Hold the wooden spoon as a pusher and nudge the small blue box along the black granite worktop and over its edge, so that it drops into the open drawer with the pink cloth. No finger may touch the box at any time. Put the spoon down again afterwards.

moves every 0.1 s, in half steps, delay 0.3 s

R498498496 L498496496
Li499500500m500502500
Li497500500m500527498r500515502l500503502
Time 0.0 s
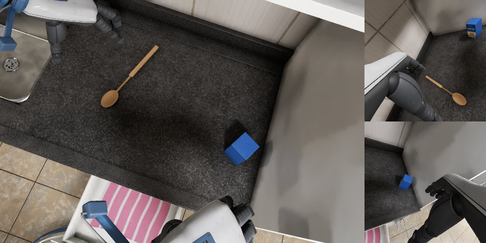C573 R519639241500600499590500543136t521485675i530648677m506649678r482650673l460647646e532596123 L453650348500600500410500456136t521515675i530352677m506351678r482350673l460353646e332647316

L498498496i494500500m501563479r501559491l502531509
Li493500499m502577446r502584458l509576494
Lm503554439r503570425l510586454
Lm502522457r502531440l506554436
Lm501505484r501506471l501513452
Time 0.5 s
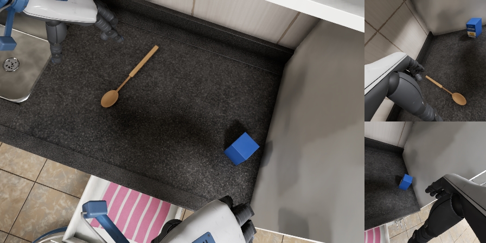C573 R519639241500600499590501543136t521485675i530648677m506649678r482650673l460647646e532596123 L453650348500600500410500456110t521516675i524353677m507416654r483412660l464392655e332647316

Lm500501491r501500495l499498479
Li500499500m500500494r501500493l501499491
L501500497500502500500t500497501i500502500l501500495
L503506501500506500500t500493501i500506500
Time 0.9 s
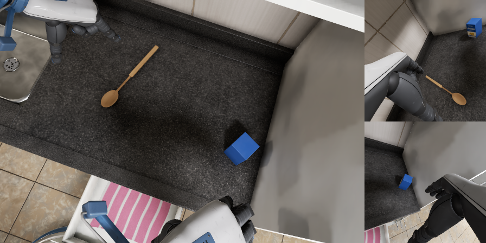C573 R519639241500600499590501543136t521485675i530648677m506649678r482650673l460647646e532596123 L453650348500600500410500456097t521516675i522357678m509438610r485444600l469445589e332647316

L509516504500512500500t500490501i500509500
L514528509500520500500t500489501i500509500
L521538514502528499500t499490500i499509500
L525546518501532497500t499490500i499510500
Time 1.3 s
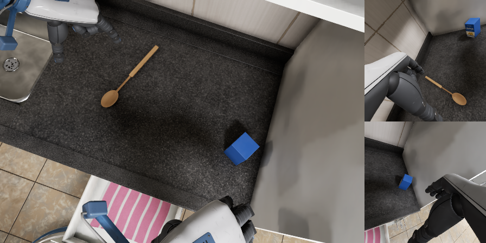C573 R519639241500600499590500543136t521485675i530648677m506649678r482650673l460647646e532596123 L454652349500600500408500461087t522508677i522363678m509438606r486443594l470445584e333647316

L526550520499536498500t500489500i500511500
L527552522499536498500t500489500i500511500
L529552521502536499500t500489500i500510500
L528552519502536499500t500490500i500510494
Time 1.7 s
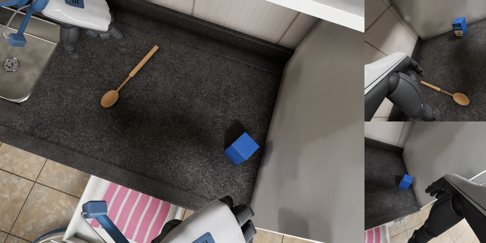C573 R519639241500600499590500543136t521485675i530648677m506649678r482650673l460647646e532596123 L459662353500600500401500483067t521495677i521376678m509438606r486443594l470445584e337650316

L528550519501536497500t500491498i500511487
L528552519501536497500t500491493i501510482
L528552519502536499500t501490486i502509485
L528552519502536499500t501492485i502508492
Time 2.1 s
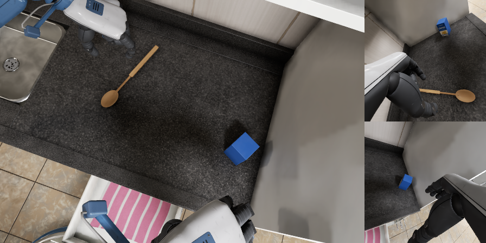C573 R519639241500600499590500543136t521485675i530648677m506649678r482650673l460647646e532596123 L466674358500600500401500511046t521482676i521392672m509438606r486443594l470445584e347653316

L528550519500534500500t500497492i501503497
L528550519500534500500t501497491i501503499
L525546518502532499500t501496494i500503500
L522540516502530499500t501496495
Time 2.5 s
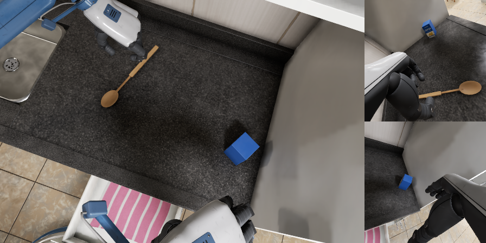C573 R519639241500600499590500543136t521485675i530648677m506649678r482650673l460647646e532595123 L472686363500600499407500537030t522471661i524402657m509438606r486443594l470445584e361655316

L516528510502522499500t501496499i500501500
L511516503503514501500
L504506500503506501500
Lt500499499i500501499
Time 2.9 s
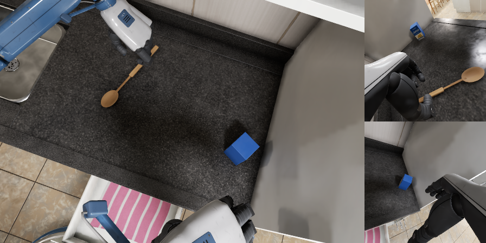C573 R519639241500600499590500543136t521485675i530648677m506649678r482650673l460647646e532595123 L478695367500600499417501556024t523466655i524404657m509438606r486443594l470445584e375654316

L496496497502500499500t500497499i500503499m500500498r500499498l500500499
Lt500498500i500501500m500500499r500499500l501500500
Li500499500m500500501
L498504496i500499500m500500501l500500501
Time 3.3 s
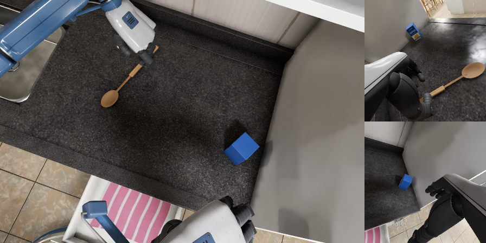C573 R519639241500600499590500543136t521485675i530648677m506649678r482650673l460647646e532595123 L478696367500600500419500559021t524464654i524405656m509438605r486443594l470445584e376654316

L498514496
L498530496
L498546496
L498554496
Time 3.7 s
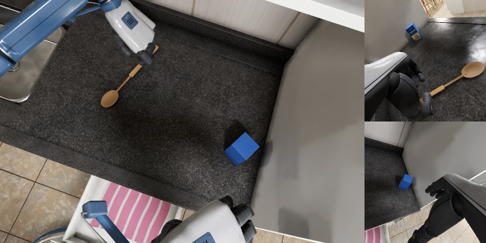C573 R519639241500600499590501543136t521485675i530648677m506649678r482650673l460647646e532595123 L478698367500600500419500559020t524463655i524405656m509438605r486443594l470445585e376654315

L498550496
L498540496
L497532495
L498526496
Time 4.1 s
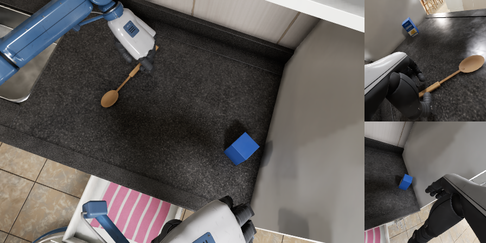C573 R519639241500600499590500543136t521485675i530648677m506649678r482650673l460647646e532595123 L478709367500600500419500559020t524463655i524405656m509438605r486442594l470445585e377658314

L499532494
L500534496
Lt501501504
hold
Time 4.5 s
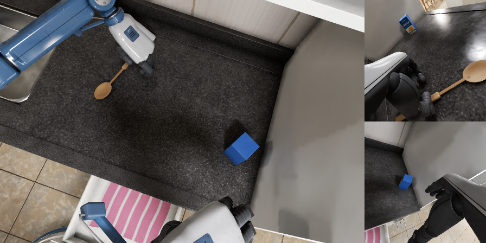C573 R518639241500600499590500543136t521485675i530648677m506649678r482650673l460647646e532595123 L478712368500600501419499559019t523461651i524405656m509438605r486442594l470445585e378658313

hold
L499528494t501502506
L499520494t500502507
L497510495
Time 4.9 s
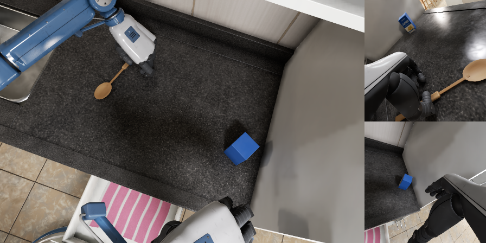C573 R519639241500600499590500543136t521485675i530648677m506649678r482650673l460647646e532596123 L478712368499600502419498559019t524461650i524405656m509438605r486442594l470445585e378658313

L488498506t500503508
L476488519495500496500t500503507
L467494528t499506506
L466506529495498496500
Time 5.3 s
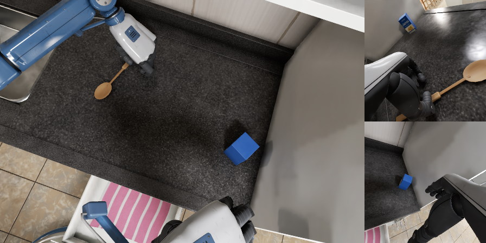C573 R519639241500600499590501543136t521485675i530648677m506649678r482650673l460647646e532596123 L478711368499600501419498559017t525459654i524405656m509438605r486442594l470445585e378658313

R497496495 L477522517t499506502
L487534505t499508502
L498532496t500501498
R501500497 L499540494
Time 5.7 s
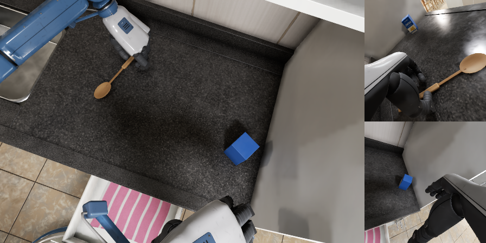C573 R519639241500600499590500543136t521485675i530648677m506649678r482650673l460647646e532595123 L472712374501600499419502558021t524463659i524405656m509438605r486442594l470445585e377656314

L499544494t500502501
L497550495i500499502
L497550495t500497501i500501501m500500499r499500498l501500499
Lt500494501i500504501m500500495r499500496l501499496
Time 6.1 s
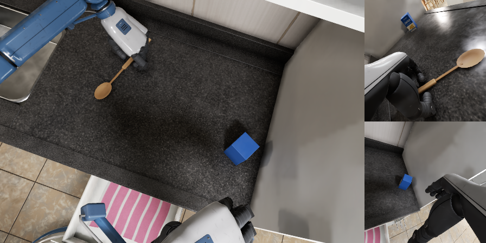C573 R519639240500600499590500543136t521485675i530648677m506649678r482650673l460647646e532595123 L472713374501600500419501558020t524463653i524405654m509438605r486442594l470445585e378657314

Lt500490500i500507500r500500496
Lt501489500i501508500m500500495r500500496l501499496
Lt501489501i501507501m500500496r500500496l501499496
Li501506501m500500496r500500496
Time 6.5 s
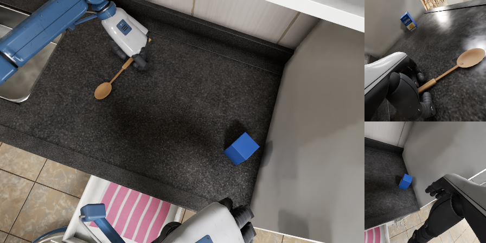C573 R519639240500600499590500543136t521485675i530648677m506649678r482650673l460647646e532596123 L472714375501600500418501558018t524462650i525408652m509438601r486443591l470444582e378656314

L495540494t501494502i501506501m500500496r500499496l500499497
L493532495t501495502i500506501m500500496r500499496l500499497
L495520494499500503500t501495502i500506501m500500496r500499496l500499497
R500498500 L508500494499496503500t501495502i500506501m500500496r500499496l500499497
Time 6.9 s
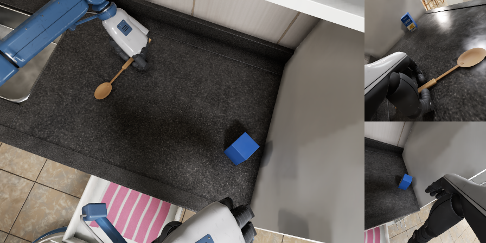C573 R519639241500600499590500543136t521485675i530648677m506649678r482650673l460647646e532596123 L473714374502600499419503558007t524453649i526412651m509438596r486442586l470443577e379657314

L526484489501490502500t502494501i501506501m500499497l500499497
L559480483500478500500t501492500i501507500m500499497r499498498
L586482478500468500500t501491498i501508498m500498498r499498498
L597486474503466501500t501490497i502510497
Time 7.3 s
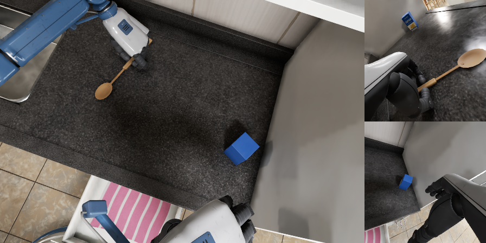C573 R519639242500600499590501543136t521485675i530648677m506649678r482650673l460647646e532596123 L475714374501600498417502555002t525450651i526417653m509438591r486441581l469441573e379657314

L600490475503464501500t501489496i502511496r500499499
L601492477502462499500t501488495
L600492479503462496500t501487495i501512495
L599494478504464498500
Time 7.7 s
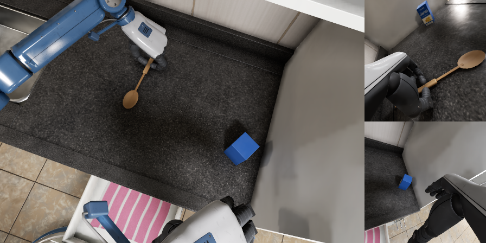C573 R519639241500600499590500543136t521485675i530648677m506649678r482650673l460647646e532595122 L494712370499600497406500533001t525449653i526417655m509436589r486440580l469441572e387659311

L599492478504464498500
L601490477504462498500
L601492477504462498500
L602492474504462498500
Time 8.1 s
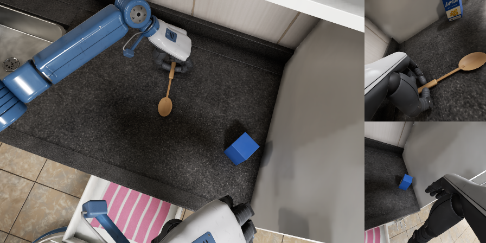C573 R519639241500600499590500543136t521485675i530648677m506649678r482650673l460647646e532595123 L515711366500600497400500507001t524449654i526417656m509436589r486439580l469441572e399660307

L600494471504464498500
L595494462504468498500
L587496450504472500500
L576498438506478499500
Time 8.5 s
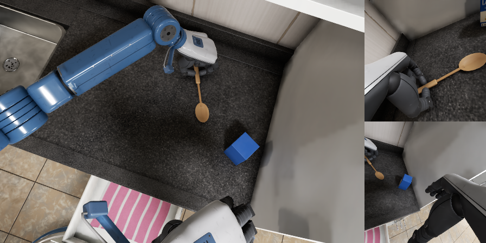C573 R519639241500600499590500543136t521485675i530648677m506649678r482650673l460647646e532595123 L537711362500600496402499479001t524449654i526417656m509436589r486439580l469441572e414658301

L564500428505486497500e543502466
L547504426504492498500
L534502431
L521502446
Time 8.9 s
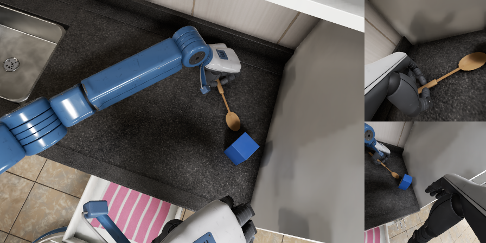C573 R519639241500600499590501543136t521485675i530648677m506649678r482650673l460647646e532595123 L553712350500600498407499464001t524449654i526417656m509436589r486439580l469441572e424658294

L511502465
L504502482
hold
hold
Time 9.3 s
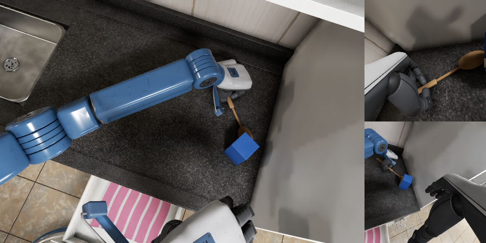C573 R519639241500600499590500543136t521485675i530648677m506649678r482650673l460647646e532595123 L559712340501600499407501462001t524449654i526417656m509436589r486439580l469441572e426661290

L500500496500504500500
L503496492500508500500
L509490486501514502500
L513484482501522502500
L517482477501528502500
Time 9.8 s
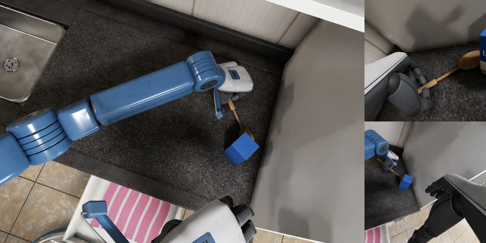C573 R519639241500600499590500543136t521485675i530648677m506649678r482650673l460647646e532595123 L559712339501600499407501464001t524449654i526417656m509436589r486439580l469441572e427661290

L517486473500532500500
L519490467502534499500
L517492464500530500500
L515494463500526500500
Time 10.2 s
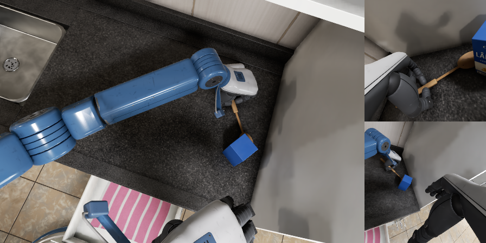C573 R519639241500600499590501543136t521485675i530648677m506649678r482650673l460647646e532595123 L563710335500600499402499480001t525449654i526417656m509436589r486439580l469441572e432656289

L513494464499522498500
L512498462499518498500
L511496460500512500500
L506494461500506500500
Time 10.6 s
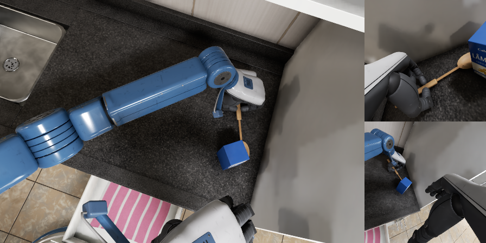C573 R519639241500600499590500543136t521485675i530648677m506649678r482650673l460647646e532595123 L567710328499600500400499502001t524449654i526417656m509436589r486439580l469441572e437653286

L506494459500500500500
L501496459498494501500
L497498459498488501500
L490496460499484498500
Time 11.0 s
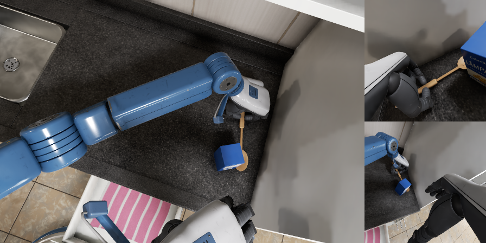C573 R519639241500600499590501543136t521485675i530648677m506649678r482650673l460647646e532595123 L569710321500600500400500510001t524449654i526417656m509436589r486439580l469441572e438655284

L485496463499482498500
L483496473500486500500
L485496481501490502500
hold
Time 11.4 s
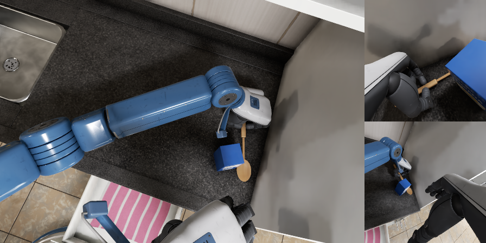C573 R519639241500600499590501543136t521485675i530648677m506649678r482650673l460647646e532595123 L569709312500600500400500500001t524449654i526417656m509436589r486439580l469441572e432663284

L496498493498500501500
hold
hold
hold
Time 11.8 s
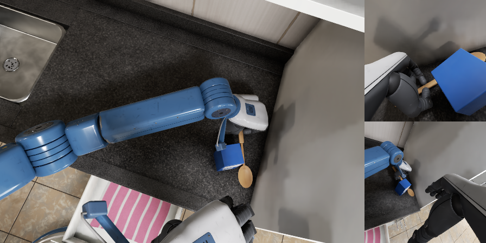C573 R519639241500600499590501543136t521485675i530648677m506649678r482650673l460647646e532595123 L567709310500600500400500494001t524449654i526417656m509436589r486439580l469441572e430665284

hold
L498494496
L497492495
hold
hold
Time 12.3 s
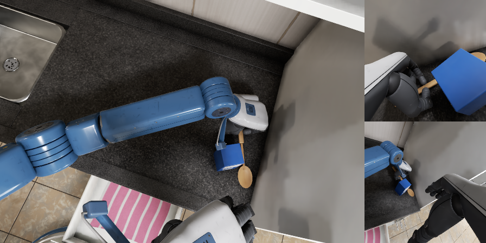C573 R519639241500600499590500543136t521485675i530648677m506649678r482650673l460647646e532595123 L566709309500600499400500494001t524449654i526417656m509436589r486439580l469441572e430665284

hold
L495496496498502501500
L493496495494506501500
L486496491490512498500
L478496489487518498500
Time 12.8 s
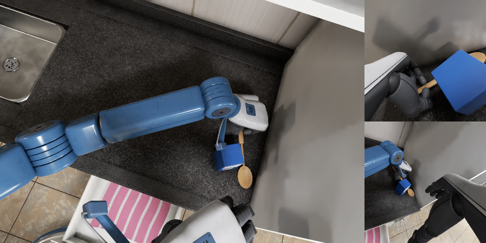C573 R519639241500600499590501543136t521485675i530648677m506649678r482650673l460647646e532595123 L566709309500600499400500495001t524449654i526417656m509436589r486439580l469441572e430665284

L468496487491522500500
L463496490496520502500i502513493
L457498495497514504500
L452498503498506505500e478500518
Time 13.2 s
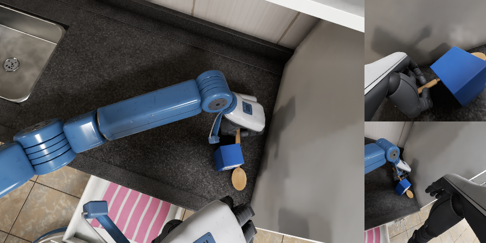C573 R519639241500600499590501543136t521485675i530648677m506649678r482650673l460647646e532595123 L562709307500600492400500507001t524449654i526417656m509436589r486439580l469441572e428665285

L447496512498498505500
L443496521501492506500
L442498523499486507500
L445498524498482505500
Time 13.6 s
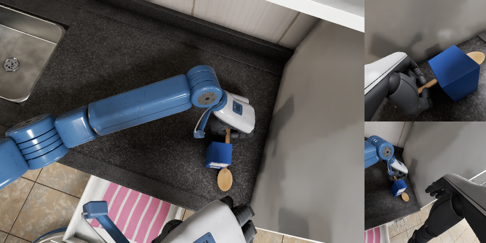C573 R519639241500600499590501543136t521485675i530648677m506649678r482650673l460647646e532595123 L553709308497600492401498512001t524449654i526417656m509436589r486439580l469441572e420668290

L446498526498480505500
L446498526500480504500
L447496523500478504500
L444498522500478504500
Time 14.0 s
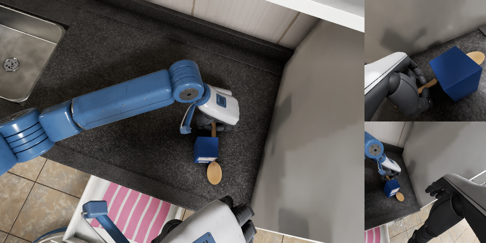C573 R519639241500600499590501543136t521485675i530648677m506649678r482650673l460647646e532595123 L541709313495599491400495500001t524449654i526417656m509436589r486439580l469441572e409671294

L445496520500476504500
L442496519498476505500
L443498516498476505500
L443498516498476505500
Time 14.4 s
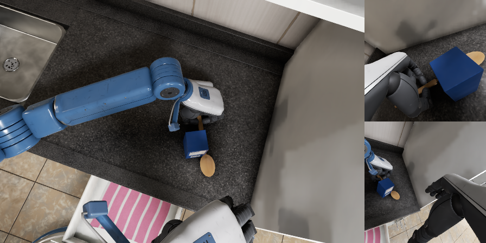C573 R519639241500600499590501543136t521485675i530648677m506649678r482650673l460647646e532595123 L529709319494599490402493482001t524449654i526417656m509436589r486439580l469441572e398674297

L441498513498476505500
L440496511500474504500
L439498505499474507500
L438496503498474505500
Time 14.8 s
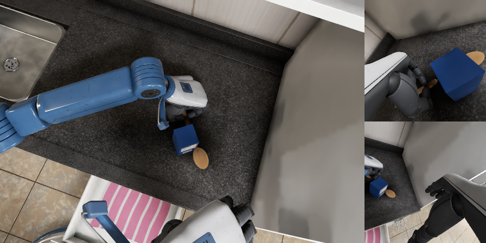C573 R519639241500600499590501543136t521485675i530648677m506649678r482650673l460647646e532595123 L517709322494599488407490465001t524449654i526417656m509436589r486439580l469441572e387677298

L439496500498474505500
L440498497498474505500
L440498493498474505500
L441498490498474505500
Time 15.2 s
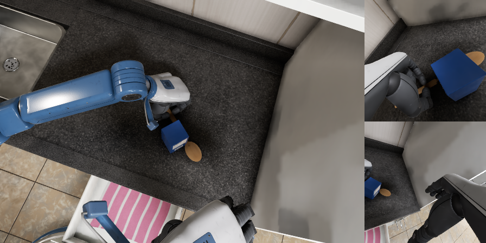C573 R519639241500600499590501543136t521485675i530648677m506649678r482650673l460647646e532595123 L504709324495599486416488447001t524449654i526417656m509436589r486439580l469441572e376679299

L441498486497474506500
L441498481497474506500
L443498478498472505500
L444496475498472505500
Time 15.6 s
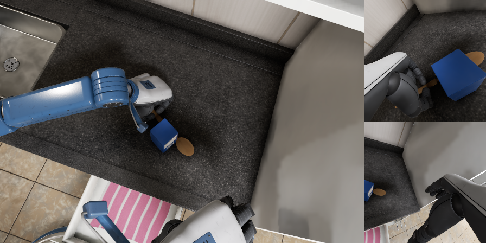C573 R519639241500600499590501543136t521485675i530648677m506649678r482650673l460647646e532595123 L492709322496599483429485431001t524449654i526417656m509436589r486439580l469441572e366681298

L444498471497472506500
L447498467496472505500
L448498466496474505500
L449498463497474506500
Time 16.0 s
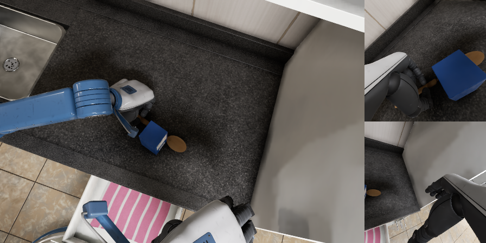C573 R519639241500600499590501543136t521485675i530648677m506649678r482650673l460647646e532595123 L480709318498598481446483418001t524449654i526417656m509436589r486439580l469441572e358684295

L453498461497474506500
L458498463497476504500
L469498471497482504500
L479498482497488504500
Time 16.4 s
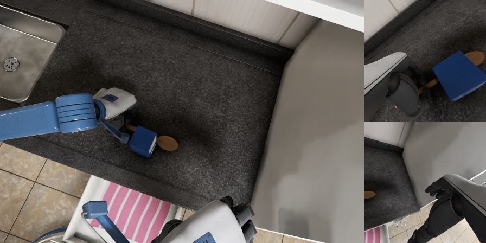C573 R519639241500600499590501543136t521485675i530648677m506649678r482650673l460647646e532595123 L469709311501598479464481409001t524449654i526417656m509436589r486439580l469441572e352688291

L492500489
hold
L500498496
Lt500487494i503513493
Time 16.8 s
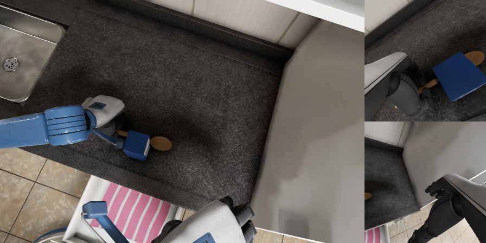C573 R519639241500600499590501543136t521485675i530648677m506649678r482650673l460647646e532595123 L464709307503597478474479406001t524449654i526417656m509436589r486439580l469441572e350690288

L498496496
hold
hold
hold
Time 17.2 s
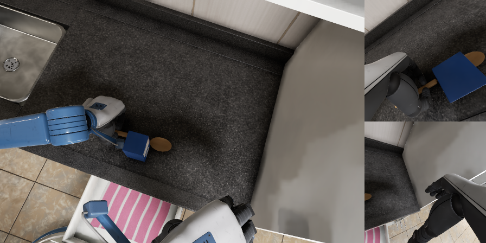C573 R519639241500600499590501543136t521485675i530648677m506649678r482650673l460647646e532595123 L465709307502597477473479406001t524449654i526417656m509436589r486439580l469441572e351690288

hold
L496496488
L492496477
L488494468
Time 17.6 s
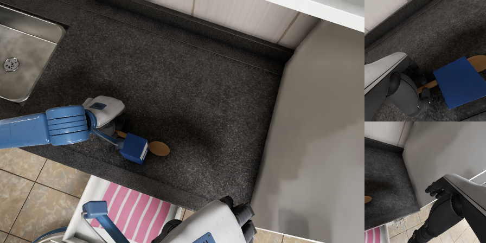C573 R519639241500600499590500543136t521485675i530648677m506649678r482650673l460647646e532595123 L465709307502597477473479406001t523449654i527417656m509436589r486439580l469441572e351690288

L488490464
L490480467
L490472472
L492466475e514494510
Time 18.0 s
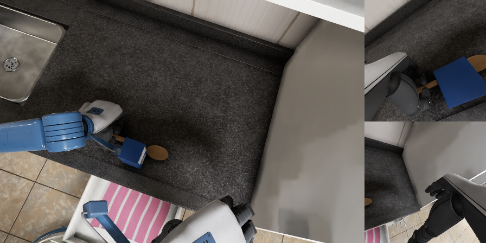C573 R519639241500600499590501543136t521485675i530648677m506649678r482650673l460647646e532595123 L463708301502597477473479406001t523449654i527417656m509436589r486439580l469441572e349691286

L492466477e511480526
L492466477e506468537
L492466475e503462541
L490470472e503462537
